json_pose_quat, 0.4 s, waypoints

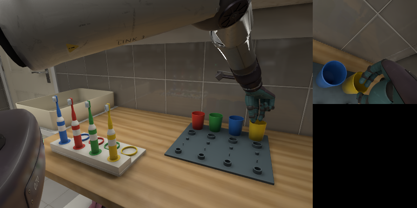R 810 114 99, 2 -14 -99, 99 13 0, 18, tips 15 30 124, 24 63 125, 6 63 125, -10 40 66, -21 39 60. Base. Camera 196 -241 351, 46 84 -29, 87 -49 -3
{"arm": {"position": [0.810, 0.114, 0.099], "rotation": [0.052, 0.656, 0.751, -0.046], "gripper": 0.018, "thumb": [0.015, 0.030, 0.124], "index": [0.024, 0.063, 0.125], "middle": [0.006, 0.063, 0.125], "ring": [-0.010, 0.040, 0.066], "little": [-0.021, 0.039, 0.060]}, "base": [0.000, 0.000, 0.000]}

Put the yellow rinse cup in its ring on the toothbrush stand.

{"arm": {"position": [0.811, 0.114, 0.070], "rotation": [0.051, 0.655, 0.752, -0.046]}}
